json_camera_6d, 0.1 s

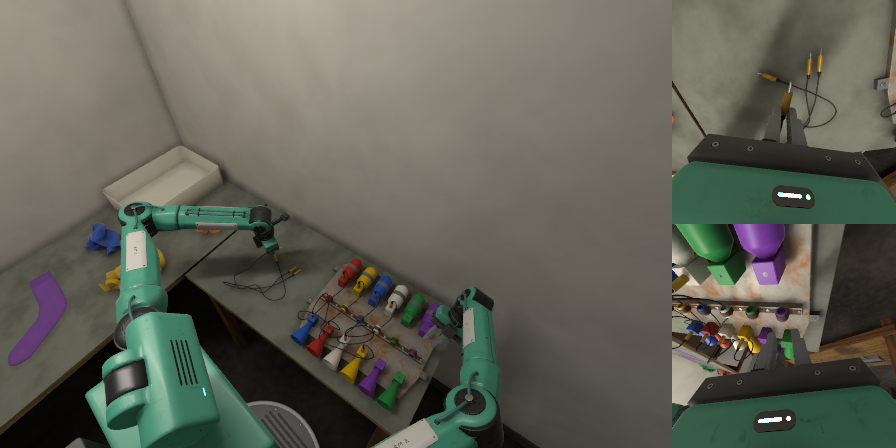R 307 377 1055, -50 71 50, 77 63 -11, 22. L -251 103 1255, 0 57 82, 51 71 -49, 10. Base. Camera 1145, 1 -65 -76
{"right": {"position": [0.307, 0.377, 1.055], "rotation": [0.393, -0.328, 0.859, 0.770, 0.628, -0.112], "gripper": 0.022}, "left": {"position": [-0.251, 0.103, 1.255], "rotation": [0.860, -0.418, 0.292, 0.510, 0.707, -0.490], "gripper": 0.010}, "base": [0.000, 0.000, 0.000]}

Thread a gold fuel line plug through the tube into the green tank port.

{"right": {"position": [0.307, 0.377, 1.055], "rotation": [0.392, -0.329, 0.859, 0.770, 0.628, -0.111], "gripper": 0.022}, "left": {"position": [-0.267, 0.058, 1.207], "rotation": [0.775, -0.584, 0.241, 0.627, 0.663, -0.409], "gripper": 0.000}, "base": [0.000, 0.000, 0.000]}
